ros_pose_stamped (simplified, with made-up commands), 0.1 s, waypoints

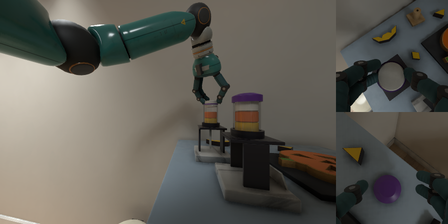R 405 -589 861, 19 -52 -83, -86 -50 12, 71, tips 0 -44 146, 12 44 146, -12 43 147. L 577 -167 1005, 42 -35 -84, -76 -64 -11, 34, tips 0 26 145, 12 -24 146, -12 -26 147. Base. Head -1 0. Camera 183 -2 959, 100 -2 0, -2 -100 0
right_pose: {position: {x: 0.4054, y: -0.5890, z: 0.8613}, orientation: {x: 0.838, y: -0.463, z: 0.218, w: 0.190}}
right_gripper: {position: 0.0708}
right_thumb: {thumb_x: 0.0000, thumb_y: -0.0444, thumb_z: 0.1456}
right_index: {index_x: 0.0115, index_y: 0.0435, index_z: 0.1464}
right_middle: {middle_x: -0.0115, middle_y: 0.0435, middle_z: 0.1467}
left_pose: {position: {x: 0.5772, y: -0.1671, z: 1.0048}, orientation: {x: 0.863, y: -0.420, z: 0.274, w: 0.067}}
left_gripper: {position: 0.0337}
left_thumb: {thumb_x: 0.0000, thumb_y: 0.0255, thumb_z: 0.1454}
left_index: {index_x: 0.0115, index_y: -0.0241, index_z: 0.1464}
left_middle: {middle_x: -0.0115, middle_y: -0.0264, middle_z: 0.1468}
base: {forward: 0.0000, left: 0.0000, turn_left: 0.000}
head: {pan: -0.024, tilt: -0.001}

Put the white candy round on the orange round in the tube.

right_pose: {position: {x: 0.4057, y: -0.5883, z: 0.8612}, orientation: {x: 0.838, y: -0.463, z: 0.218, w: 0.190}}
right_gripper: {position: 0.0704}
right_thumb: {thumb_x: 0.0000, thumb_y: -0.0443, thumb_z: 0.1454}
right_index: {index_x: 0.0115, index_y: 0.0428, index_z: 0.1469}
right_middle: {middle_x: -0.0115, middle_y: 0.0450, middle_z: 0.1471}
left_pose: {position: {x: 0.5770, y: -0.1666, z: 1.0039}, orientation: {x: 0.863, y: -0.420, z: 0.273, w: 0.067}}
left_gripper: {position: 0.0167}
left_thumb: {thumb_x: 0.0000, thumb_y: 0.0205, thumb_z: 0.1444}
left_index: {index_x: 0.0115, index_y: -0.0221, index_z: 0.1464}
left_middle: {middle_x: -0.0115, middle_y: -0.0215, middle_z: 0.1457}
base: {forward: 0.0000, left: 0.0001, turn_left: -0.001}
head: {pan: -0.024, tilt: -0.004}
